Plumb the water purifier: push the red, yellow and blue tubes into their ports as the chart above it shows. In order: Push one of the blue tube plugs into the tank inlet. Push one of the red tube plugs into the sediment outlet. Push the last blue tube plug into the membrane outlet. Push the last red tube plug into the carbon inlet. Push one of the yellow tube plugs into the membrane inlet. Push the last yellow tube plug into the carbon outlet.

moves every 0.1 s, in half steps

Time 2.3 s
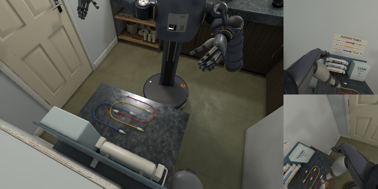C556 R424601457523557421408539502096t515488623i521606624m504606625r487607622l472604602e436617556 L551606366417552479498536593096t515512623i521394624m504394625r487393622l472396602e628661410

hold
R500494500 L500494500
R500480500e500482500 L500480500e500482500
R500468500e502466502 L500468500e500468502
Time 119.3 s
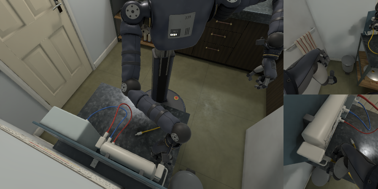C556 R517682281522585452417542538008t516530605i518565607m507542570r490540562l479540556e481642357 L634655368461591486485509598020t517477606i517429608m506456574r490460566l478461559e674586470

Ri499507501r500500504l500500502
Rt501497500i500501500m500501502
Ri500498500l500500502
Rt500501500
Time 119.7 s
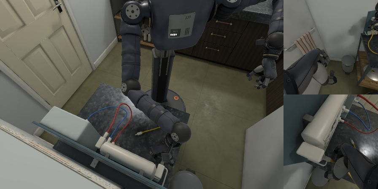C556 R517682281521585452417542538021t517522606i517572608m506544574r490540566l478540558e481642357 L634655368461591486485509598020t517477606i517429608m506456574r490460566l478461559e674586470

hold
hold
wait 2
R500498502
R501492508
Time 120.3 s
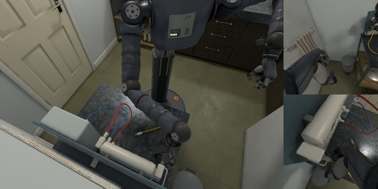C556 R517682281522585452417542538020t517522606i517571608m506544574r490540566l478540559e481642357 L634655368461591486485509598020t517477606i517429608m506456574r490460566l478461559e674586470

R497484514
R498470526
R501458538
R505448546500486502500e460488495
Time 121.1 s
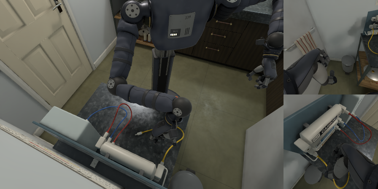C556 R519666297529587461408536513020t517522606i517571608m506544574r490540566l478540559e465635355 L634655368461591486485509598020t517477606i517429608m506456574r490460566l478461559e674586470

R508468527501448510500
R510468529501448510500
R510466531499448510500
R510464533499456508500
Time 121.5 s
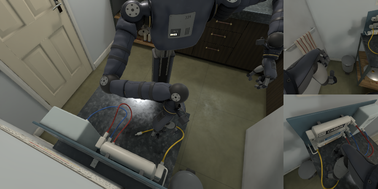C556 R521659304535590473408529475020t517522606i517571608m506544574r490540566l478540559e458630355 L634655368461591486485509598020t517477606i517429608m506456574r490460566l478461559e674585470

R512464533498466506500e479468491
R514466531498478504500e487462487
R512468527500490502500e497468486
R512476521e501476488
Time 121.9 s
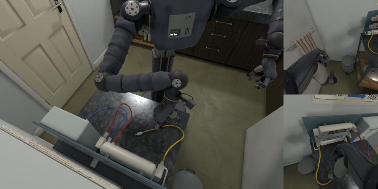C556 R524651311536591479413525458020t517522606i517571608m506544574r490540566l478540559e455623353 L634655368461591486485509598020t517477606i517429608m506456574r490460566l478461559e674586470

R507484514e501476490
R505492508e500484494
R502496504e498494498
R500498502e502494498
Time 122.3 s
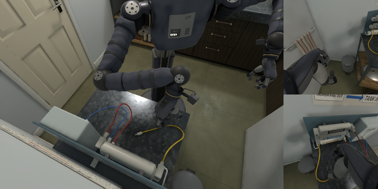C556 R525649314536591479413526459020t517522606i517571608m506544574r490540566l478540559e455620352 L634655368461591486485509598020t517477606i517429608m506456574r490460566l478461559e674586470

Re500498500
R500500500
hold
hold
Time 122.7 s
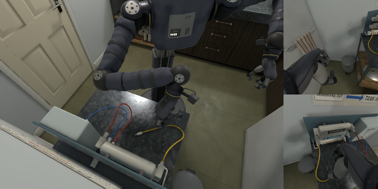C556 R525649314536591479413526459020t517522606i517571608m506544574r490540566l478540559e455620352 L634655368461591486485509598020t517477606i517429608m506456574r490460566l478461559e674585470

B500500494
B500500483
B500500468
R496500500 L496500498 B500500456
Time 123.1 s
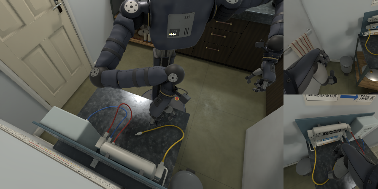C556 R516649315535591477410525465020t517522606i517571608m506544574r490540566l478540559e451620356 L629655362460591489492509599020t517477606i517429608m506456574r490460566l478461559e674585463

B500500446
R496500500 L496498498 B500500438
R496500500 B500500431
B500500428
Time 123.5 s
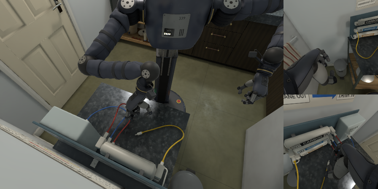C556 R490649322530591471405525483020t517522606i517571608m506544574r490540566l478540559e434620374 L609655346459591497511509599020t517477606i517429608m506456574r490460566l478461559e675586437

B500500427
B500500428
L500500500 B500500431
B500500437
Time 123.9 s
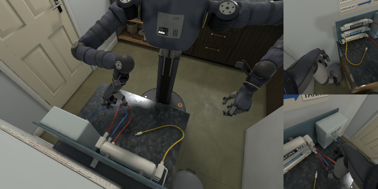C556 R463649335523591465403526504020t517522606i517571608m506544574r490540566l478540559e420620399 L585655333459591506532508594020t517477606i517429608m506456574r490460566l478461559e669586407

B500500445
B500500455
R502500500 B500500467
R504500500 B500500480
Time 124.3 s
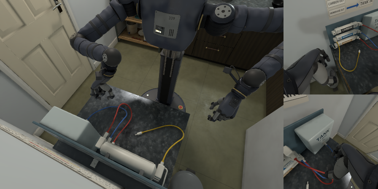C556 R449649346518591462405526516020t517522606i517571608m506544574r490540566l478540559e414620416 L569655328460591511544508589020t517477606i517429608m506456574r490460566l478461559e661586389

L504500502
R504498498
hold
hold
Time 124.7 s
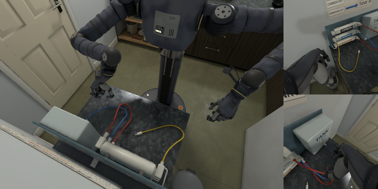C556 R449649346518591462405526516020t517522606i517571608m506544574r490540566l478540559e414620417 L570655328460591511544509589020t517477606i517429608m506456574r490460566l478461559e660585388

hold
L496500500
L488504501500498500500
L476512500500496500500
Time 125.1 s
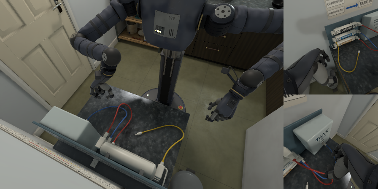C556 R449649346518591462405526516020t517522606i517571608m506544574r490540566l478540559e414620417 L568656328460591511543509590020t517477606i517429608m506456574r490460566l478461559e660586387

L458520501502490500500
L442528500504482500500
L428532499504476502500
L418536498502470502500
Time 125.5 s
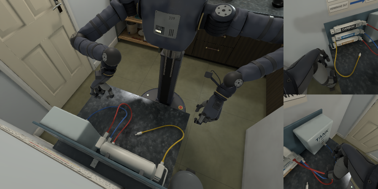C556 R449649346518591462405525516020t517522606i517571608m506544574r490540566l478540559e414620417 L554663328458591508530506595020t517477606i517429608m506456574r490460566l478461559e656593374

L412540498502466502500
L404542499502464504500
L400546499502462504500
L400548499504460504500e366574398
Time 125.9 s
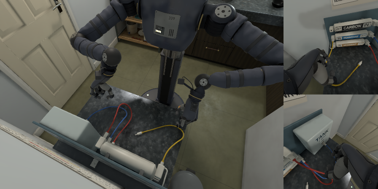C556 R449649346518591462405525517020t517522606i517571608m506544574r490540566l478540559e414620417 L533672328455589498503504600020t517477606i517429608m506456574r490460566l478461559e636606348

L400550501504460504500e358576418
L400552501502462504500e356580444
L400556501502466504500e359578468
L402560501502468504500e365574488
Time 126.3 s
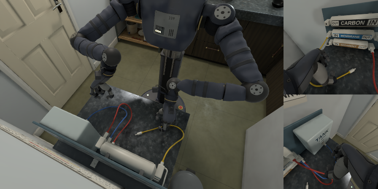C556 R449649346518591462405525517020t517522606i517571608m506544574r490540566l478540559e414620417 L511685327455588487475501597020t517477606i517429608m506456574r490460566l478461559e604623336

L412560500502472502500e380564503
L426556499500480502500e403552511
L444552498500488502500e431538515
L462544499e455526513
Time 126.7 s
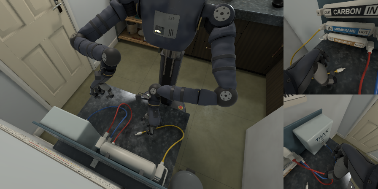C556 R449649346518591462405526516020t517522606i517571608m506544574r490540566l478540559e414620417 L495697327456588482462500593020t517477606i517429608m506456574r490460566l478461559e583634338

L476532498
L488524499
L494516498500500500500
L498510498
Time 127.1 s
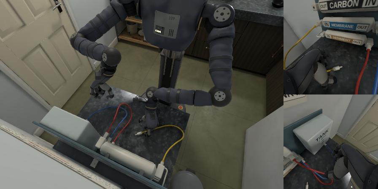C556 R449649346518591462405526516020t517522606i517571608m506544574r490540566l478540559e414620417 L493702327455588482462500593020t517477606i517429608m506456574r490460566l478461559e578637340

hold
hold
L500500500
L498506498502502496500
L494512498502504494500
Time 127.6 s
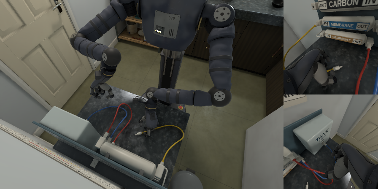C556 R449649346518591462405526516020t517522606i517571608m506544574r490540566l478540559e414620417 L493703327456588483463500593020t517477606i517429608m506456574r490460566l478461559e578638340

L492518497501504492500
L492522497503506492500
L492526497504504494500
L494526496502502496500e484502503
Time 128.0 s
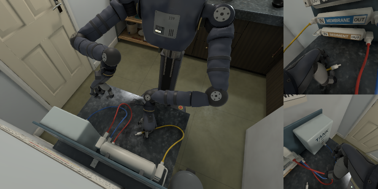C556 R449649346518591462405526516020t517522606i517571608m506544574r490540566l478540559e414620417 L491708326461591486466500594020t517477606i517429608m506456574r490460566l478461559e575639341

L494524496
L496520496
L496516500
L498512500
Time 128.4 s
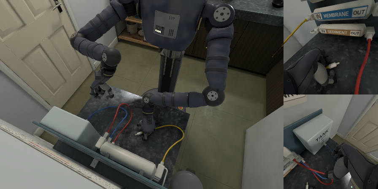C556 R449649346518591462405526516020t517522606i517571608m506544574r490540566l478540559e414620417 L490712325461591486466500594020t517477606i517429608m506456574r490460566l478461559e573640342

hold
L500504500
hold
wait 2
Lt500496500i500505500
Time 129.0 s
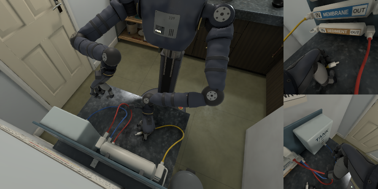C556 R449649346518591462405526516020t517522606i517571608m506544574r490540566l478540559e414620417 L489713325461591486466500594020t517477606i517429607m506456574r490460566l478461559e573640342

hold
hold
Lt500497500i500505500
Li500505500
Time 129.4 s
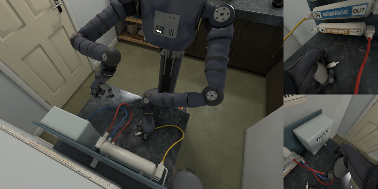C556 R449649346518591462405526516020t517522606i517571608m506544574r490540566l478540559e414620417 L489713325461591486466500594014t517474606i517434608m506456574r490460566l478461559e572640342

hold
Lt500497500i500505500
Lt500496500i501505500
Li501505500
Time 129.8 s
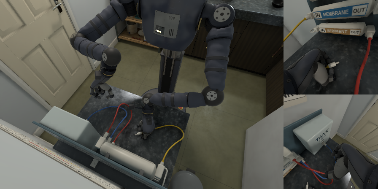C556 R449649346518591462405526516020t517522606i517571608m506544574r490540566l478540559e414620417 L489713325461591486466500594008t517471606i518440608m506456574r490460566l478461559e572640342

Lt500496500i501505500
Lt500496500i500503500
Lt501490496i502510494m500500498r500500499l500500499
Lt502480488i504519485m500500497r500500497l501500497
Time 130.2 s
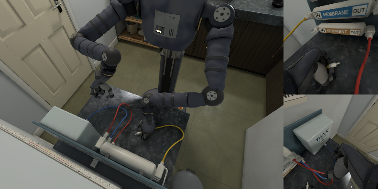C556 R449649346518591462405526516020t517522606i517571608m506544574r490540566l478540559e414620417 L489713325461591486466500594004t518468606i519442608m506456574r490460566l478461559e572640342

Lt504472480i506526477m500500497
L500496500t503476485i504522483m500500497r500500497
L500488500t503479488i504521487m500500497r500500497l501499498
L502476498t502484491i503518490m500500497l501500498
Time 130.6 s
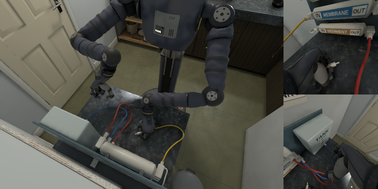C556 R449649346518591462405526516020t517522606i517571608m506544574r490540566l478540559e414620417 L489712325461591486466500594001t518466606i519443607m506456570r490460562l479461556e573640342

L504464496t502488493i503515492m500500497r500500497l500500498
L510452493504496500500m500500497r500500497l500500498e515474481
L521436488508490501500e522466476
L533424480512482503500t501486492i504516490m500500497r500499497l500499498e534464477
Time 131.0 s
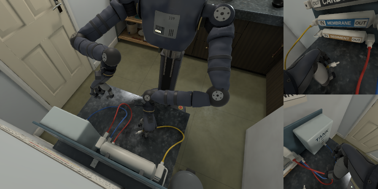C556 R449649346518591462405526516020t517522606i517571608m506544574r490540566l478540559e414620417 L492702324462591487463497593002t518466606i518443608m506456566r490460559l479460553e576635338

L542418475518472505500m500500497l500499498e543466481
L550420470523466508500t501483490i504519487e547468485
L554426466523462510500t502480488i505521485m500499498r499499499l500499499e549468486
L553434462523460512500t503478485i506523482
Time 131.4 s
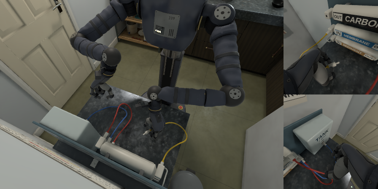C556 R449649346518591462405526516020t517522606i517571608m506544574r490540566l478540559e414620417 L502684317459591491442481579001t518466606i519443608m507456563r490459557l478459551e587628334

L553438460523458516500t503475482i506525479r500499499
L553442456521458518500t503475483i506525480r500498499
L553444452519458519500t502479487i505522484m500499498l500499499
L546450448517464519500t501483490i504519487r500499498l500499498e538474499
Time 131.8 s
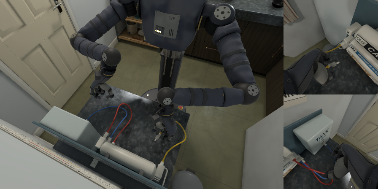C556 R449649346518591462405526516020t517522606i517571608m506544574r490540566l478540559e414620417 L514671307449586491425461553002t518465606i519443608m506455562r490457556l478458551e598623334

L536458445513470515500t501488493i503515491r500499498
L524470446507478512500r500499499
L510482449502488506500m500500501l500500501
L501492458
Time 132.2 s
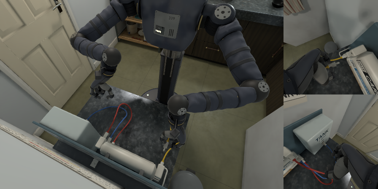C556 R449649346518591462405526516020t517522606i517571608m506544574r490540566l478540559e414620417 L519664295444582488421451536003t518466606i519443608m506454561r490457555l478458550e602619334

L496498470500500500500
L495500482
L497500490
L498500496
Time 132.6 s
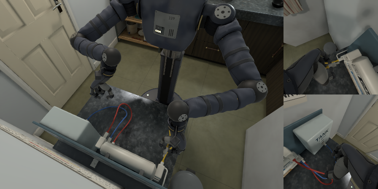C556 R449649346518591462405526516020t517522606i517571608m506544574r490540566l478540559e414620417 L518664291443582488421451536003t518466606i519443608m506454562r490456555l478458550e600619333

hold
hold
hold
L502500496500498500500
L499500492502498500500
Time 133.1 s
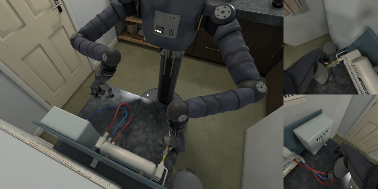C556 R449649346518591462405526516020t517522606i517571608m506544574r490540566l478540559e414620417 L518664290444582488421451536003t518466606i519443608m506454562r490456555l478458550e599619333

L497500486504496500500
L495500482
L493500480502496498500
L493500480
